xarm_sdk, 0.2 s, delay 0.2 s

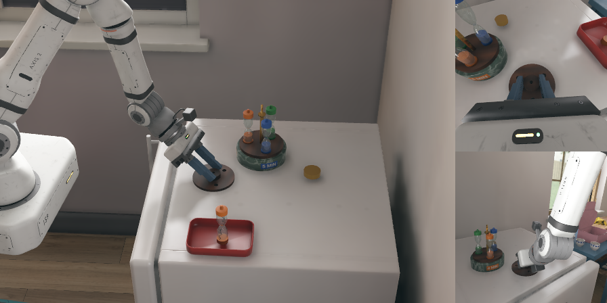R 519 173 23, 74 -12 -66, -16 -99 0, 33. Camera 843 -1229 1174, -16 78 -60, 98 19 -2
arm.set_servo_cartesian([519.2, 172.8, 22.8, 179.9, -48.3, -9.4])
arm.set_gripper_position(254)

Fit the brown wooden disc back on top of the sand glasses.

arm.set_servo_cartesian([519.6, 173.0, 68.1, 179.9, -48.3, -8.9])
arm.set_gripper_position(158)
